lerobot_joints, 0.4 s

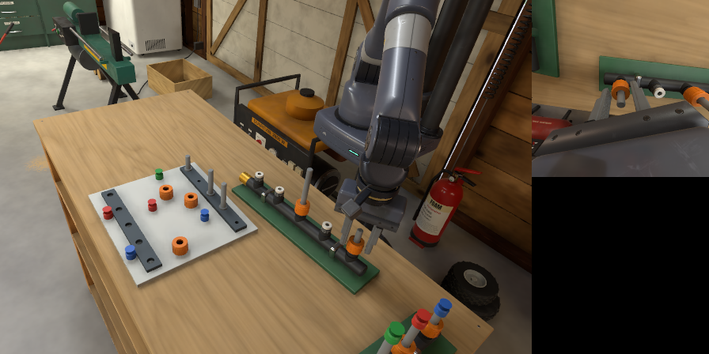R joints -40 50 73 0 57 -168, 462 340 78, 0 0 -100, 48 -88 0, 37. Torso joints 520. Base. Camera 928 588 577, -53 -60 -60, -79 60 10
{"j1.pos": -40.1, "j2.pos": 50.3, "j3.pos": 72.9, "j4.pos": 0.1, "j5.pos": 57.0, "j6.pos": -168.4, "grip.pos": 34, "t1.pos": 520.5, "forward.pos": 0.0, "left.pos": 0.0, "turn_left.pos": 0.0}

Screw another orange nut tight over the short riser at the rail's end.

{"j1.pos": -40.1, "j2.pos": 50.3, "j3.pos": 72.8, "j4.pos": 0.1, "j5.pos": 57.1, "j6.pos": -168.5, "grip.pos": 0, "t1.pos": 520.5, "forward.pos": 0.0, "left.pos": 0.1, "turn_left.pos": 0.0}
